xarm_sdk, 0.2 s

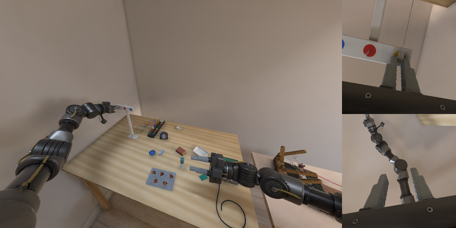R 464 -21 275, 7 100 -3, -42 0 -91, 40. L 808 558 317, 92 -14 -36, 14 99 0, 9. Base. Camera 138 17 726, 83 16 -53, 18 -98 0
right.set_servo_cartesian([464.1, -21.1, 275.3, -92.0, 24.9, -4.6])
right.set_gripper_position(311)
left.set_servo_cartesian([808.4, 558.0, 317.5, -179.8, 68.9, 171.8])
left.set_gripper_position(73)
base.move(0.0, 0.0, 0.0)

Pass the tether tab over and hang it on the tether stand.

right.set_servo_cartesian([464.2, -20.9, 275.2, -92.0, 24.9, -4.6])
left.set_servo_cartesian([808.4, 558.1, 317.2, -179.8, 68.8, 171.8])
left.set_gripper_position(204)
